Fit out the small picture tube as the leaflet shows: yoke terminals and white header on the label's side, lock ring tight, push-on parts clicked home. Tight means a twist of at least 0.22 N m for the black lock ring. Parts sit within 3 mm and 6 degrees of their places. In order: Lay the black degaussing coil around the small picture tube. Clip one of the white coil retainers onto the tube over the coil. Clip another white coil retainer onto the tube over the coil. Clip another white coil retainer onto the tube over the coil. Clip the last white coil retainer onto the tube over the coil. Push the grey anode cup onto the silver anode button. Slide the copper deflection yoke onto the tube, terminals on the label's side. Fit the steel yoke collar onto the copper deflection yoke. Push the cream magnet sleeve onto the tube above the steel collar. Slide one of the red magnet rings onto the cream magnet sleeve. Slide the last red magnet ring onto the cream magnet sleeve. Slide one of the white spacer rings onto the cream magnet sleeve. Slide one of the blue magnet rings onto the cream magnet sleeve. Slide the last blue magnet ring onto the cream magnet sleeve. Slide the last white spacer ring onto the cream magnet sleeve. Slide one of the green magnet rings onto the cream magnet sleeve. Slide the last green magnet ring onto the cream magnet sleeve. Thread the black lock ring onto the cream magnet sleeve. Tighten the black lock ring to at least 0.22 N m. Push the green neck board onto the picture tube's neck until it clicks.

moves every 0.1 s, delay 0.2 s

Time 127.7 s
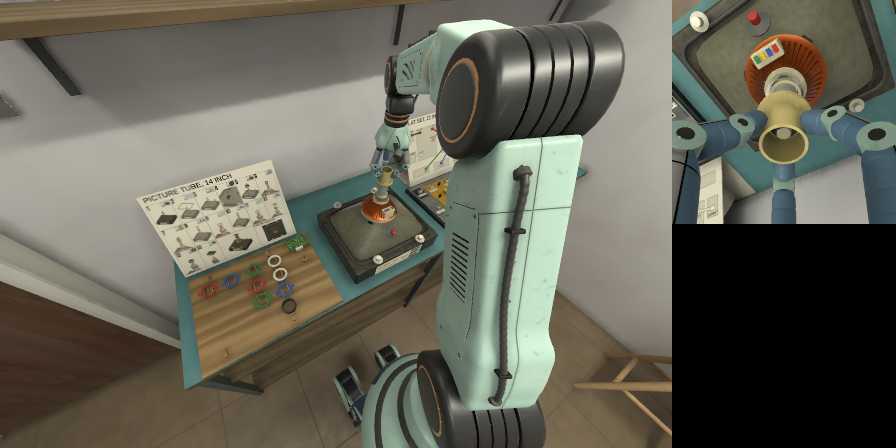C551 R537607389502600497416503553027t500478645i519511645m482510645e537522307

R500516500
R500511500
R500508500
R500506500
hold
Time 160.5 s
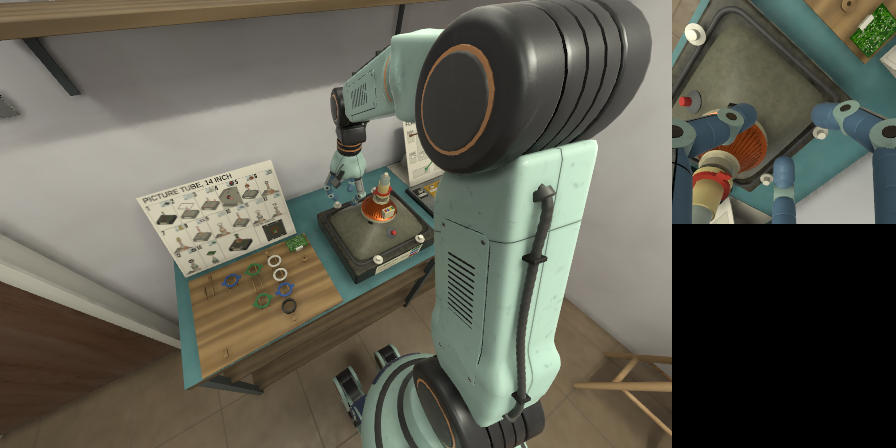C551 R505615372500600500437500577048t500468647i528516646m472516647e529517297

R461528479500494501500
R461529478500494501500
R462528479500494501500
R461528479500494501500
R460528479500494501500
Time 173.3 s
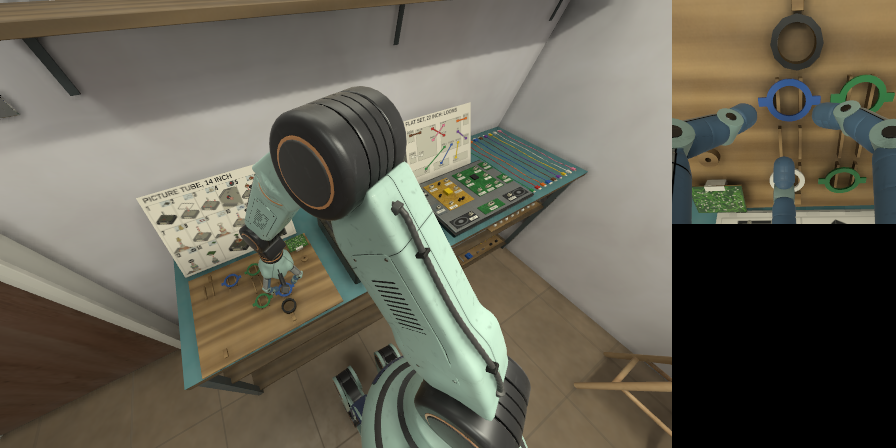C551 R456665329501600500400501505048t500469647i528516647m472516646e499532300

hold
hold
R500500500
R500502500
R500511500500499501500
R501519501
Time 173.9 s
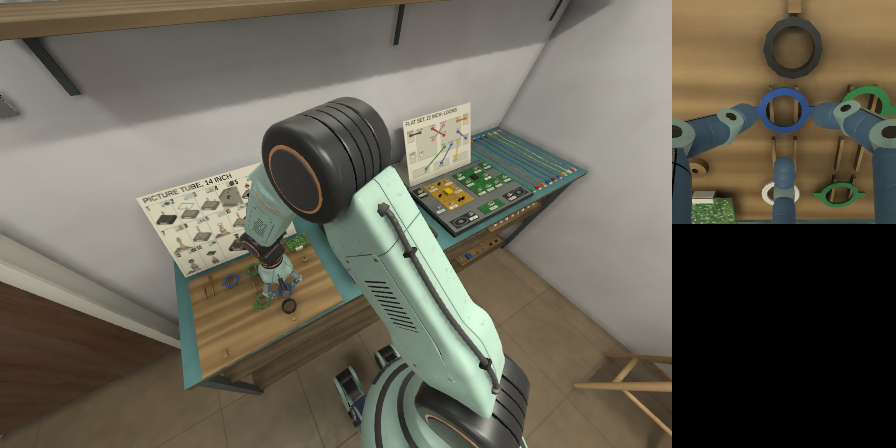C551 R456669329501600500400501504048t500469647i528516647m472516646e496535301

R501519501
R500515500
R500508500
hold
hold
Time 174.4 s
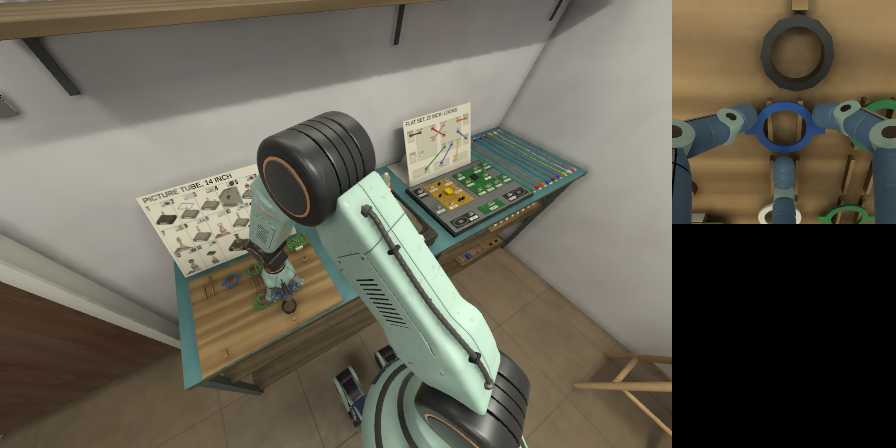C551 R456677329500600500400500503048t500469647i528516647m472516646e493539304

hold
Rt500512500i489493500m510494500
hold
Rt500507500i493496499m510494500
Rt500502498i495497497m504498498
Rt500507497i488494495m510494496
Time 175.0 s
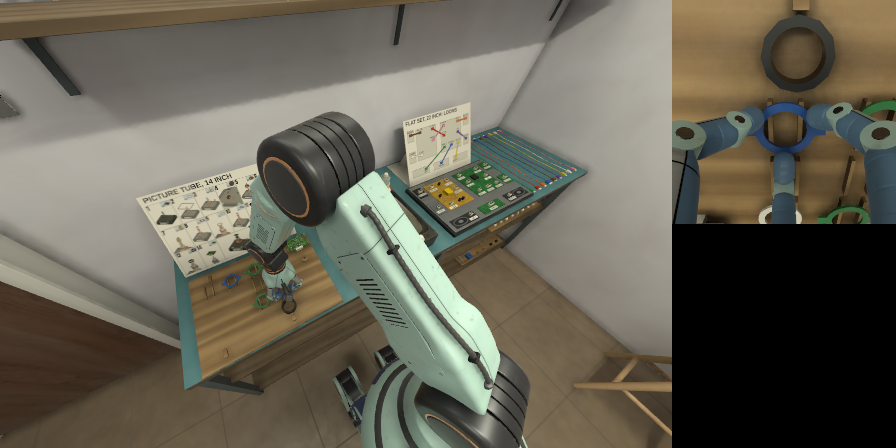C551 R456677329500600500400500503036t500476647i524513648m476513647e492540304

Rt500508497i487494495m511494495
Rt500509497i486493495m512494495
Rt500510496i485492494m514493494
Rt500511496i484491493m515492494
R500502500t500512496i483491493m516492493
R500501500
hold
R500494500
R501481500
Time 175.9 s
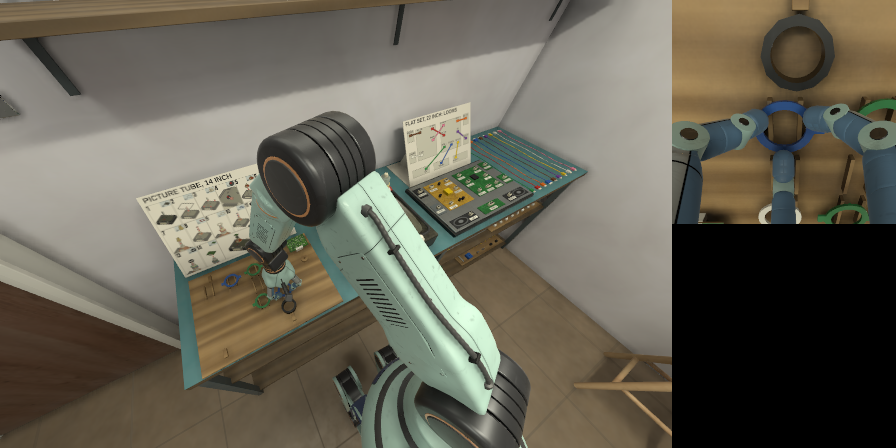C551 R456676329500600500400500503033t500478647i522512647m477513647e493539304

R505466503500500501500
R511456508499500502500
R517453513499500502500
R522454517499500502500
R526457520498500501500
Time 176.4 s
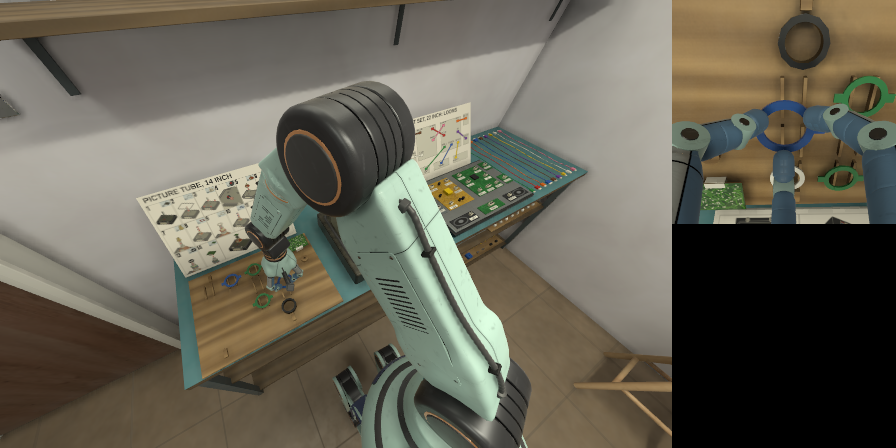C551 R458663331498600500400498503033t500478647i522512648m478513647e500531300

R529460522498500501500
R531461523499500501500
R532463524499500501500
R532464524499501501500
R533465526499501502500
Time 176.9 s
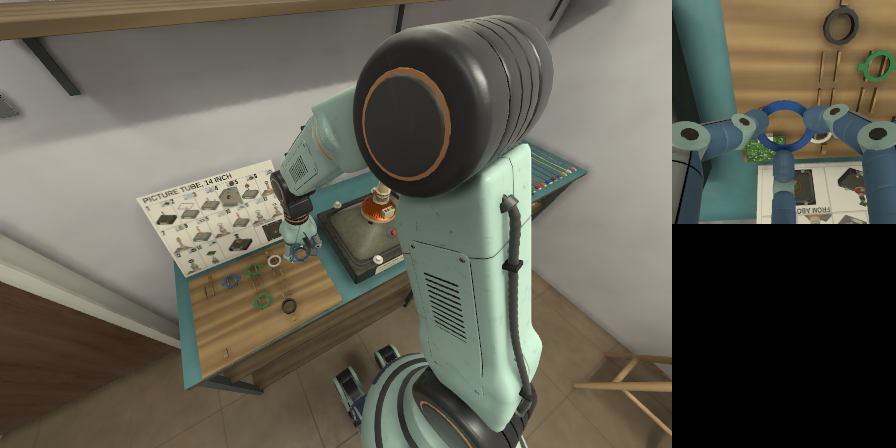C551 R474638342494600497400494503033t500478647i522512648m478513647e517519294

R533466526
R534468526499500501500
R535469526499500501500
R537470528499500501500
R537471528499500501500
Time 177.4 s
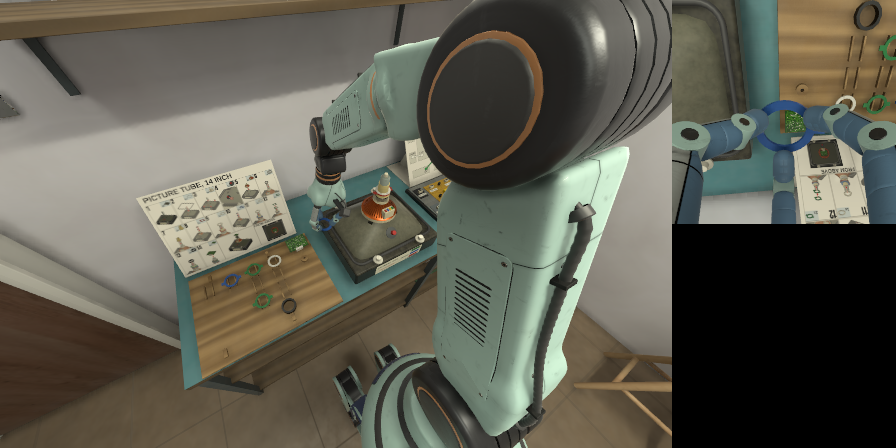C551 R493619356490599495401491504033t500478647i522512648m478513647e528514290

R537474528499500501500
R538475528499500501500
R539477529499501501500
R540479530499501501500
R540480531499500502500
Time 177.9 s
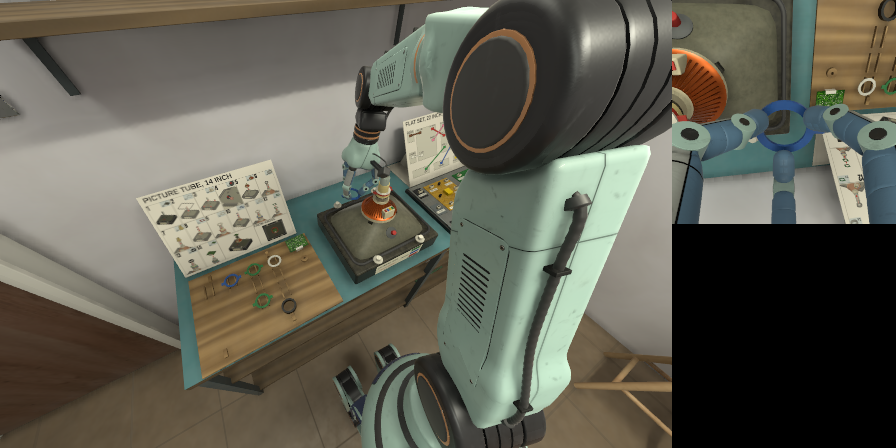C551 R513604371487599493401487504033t500478647i522512648m478513647e534515293

R540484530499500502500
R538491528
R531501523499500501500
R519513514
R509520506
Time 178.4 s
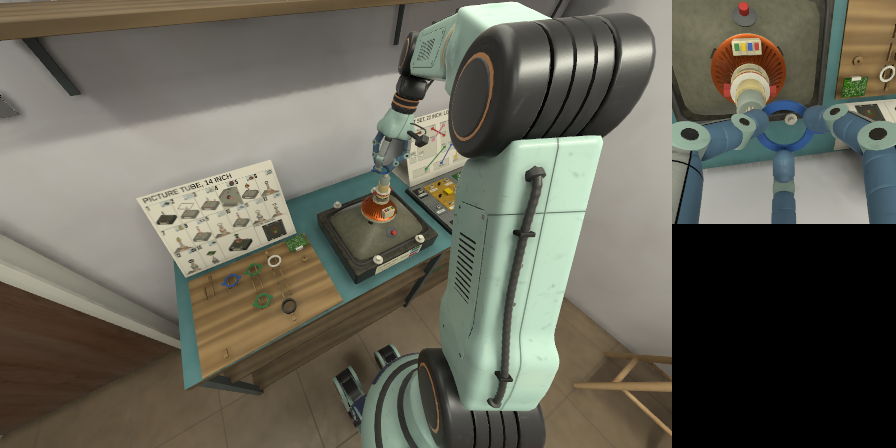C551 R534596386484598491401484505033t500478647i522512648m478513647e540520305

R503520502
R500514500
hold
R499501500
R500500500
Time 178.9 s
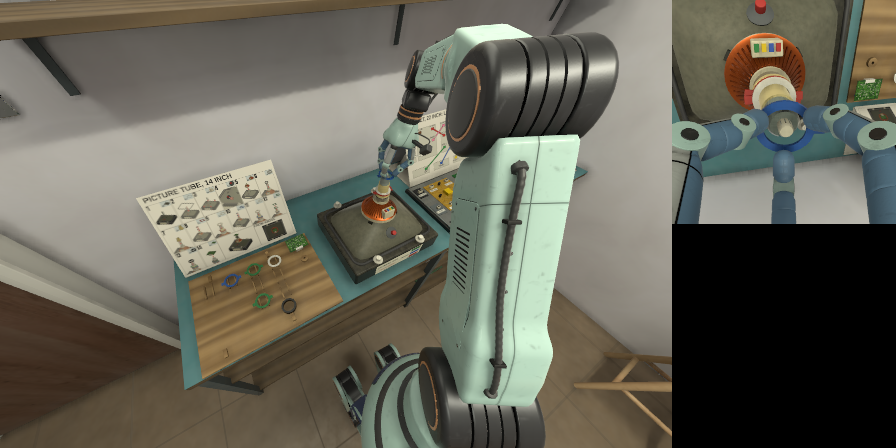C551 R538604389483598491401484505033t500478647i522512648m478513647e542524310

hold
R501503500
R501510501499500500500
R502514501498500501500
R501514501
R501511500
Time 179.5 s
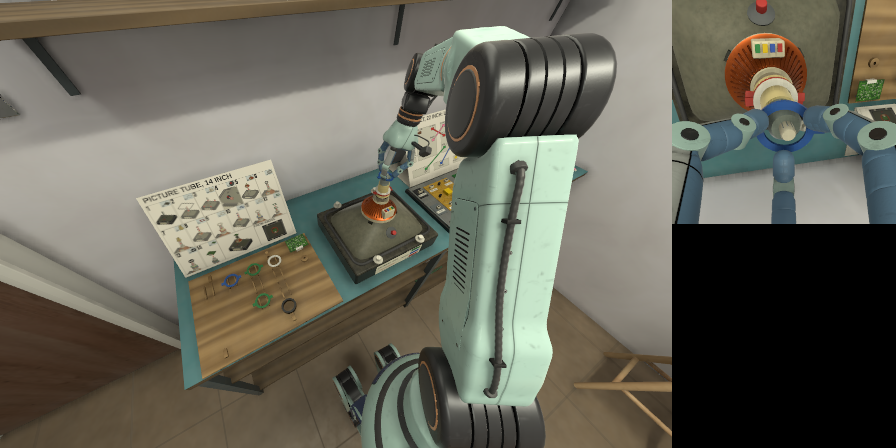C551 R538606389483598490401484505033t500478647i522512648m478513647e542525311

R500507500
R500504500
R498502499501500499500
R497501499501500498500
R496500498501500497500
